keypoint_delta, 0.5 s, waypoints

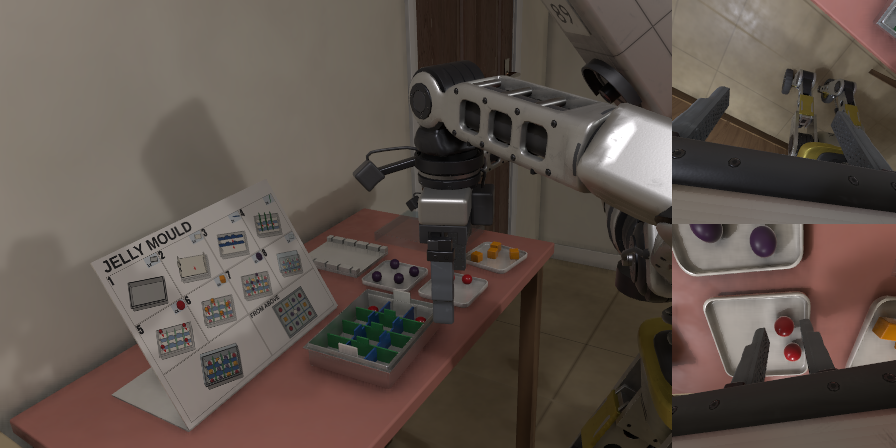R 192 608 1183, 0 100 0, 44 0 90, 34. L 99 331 605, 0 100 0, 29 0 96, 110. Base. Camera 647, -3 38 92, 100 8 0

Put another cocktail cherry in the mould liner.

R501512500506501514493501487 L500500501 B500500500
